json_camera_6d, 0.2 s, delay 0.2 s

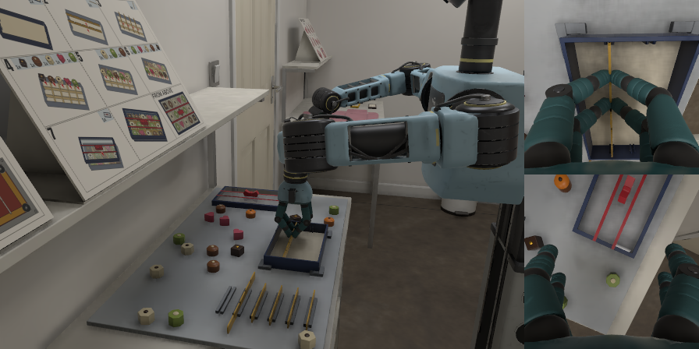R 98 -24 1392, -42 88 21, -20 -31 93, 112, tips 19 -66 131, 19 66 131, -19 66 131, -19 -66 131. L 81 140 1160, -1 95 32, 97 9 -24, 0, tips 19 5 130, 19 -8 131, -19 -7 130, -19 6 130. Base. Camera 1364, 1 -95 -32
{"right": {"position": [0.098, -0.024, 1.392], "rotation": [-0.886, -0.349, -0.306, -0.198, -0.311, 0.929], "gripper": 0.112, "thumb": [0.019, -0.066, 0.131], "index": [0.019, 0.066, 0.131], "middle": [-0.019, 0.066, 0.131], "ring": [-0.019, -0.066, 0.131]}, "left": {"position": [0.081, 0.140, 1.160], "rotation": [0.255, -0.307, 0.917, 0.967, 0.086, -0.240], "gripper": 0.000, "thumb": [0.019, 0.005, 0.130], "index": [0.019, -0.008, 0.131], "middle": [-0.019, -0.007, 0.130], "ring": [-0.019, 0.006, 0.130]}, "base": [0.000, 0.000, 0.000]}

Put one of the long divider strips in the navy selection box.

{"right": {"position": [0.097, -0.024, 1.392], "rotation": [-0.886, -0.348, -0.306, -0.198, -0.311, 0.929], "gripper": 0.112, "thumb": [0.019, -0.066, 0.131], "index": [0.019, 0.066, 0.131], "middle": [-0.019, 0.066, 0.131], "ring": [-0.019, -0.066, 0.131]}, "left": {"position": [0.080, 0.149, 1.163], "rotation": [0.254, -0.308, 0.917, 0.967, 0.087, -0.239], "gripper": 0.000, "thumb": [0.019, -0.009, 0.124], "index": [0.019, 0.014, 0.118], "middle": [-0.019, 0.014, 0.118], "ring": [-0.019, -0.013, 0.119]}, "base": [0.000, 0.000, 0.000]}
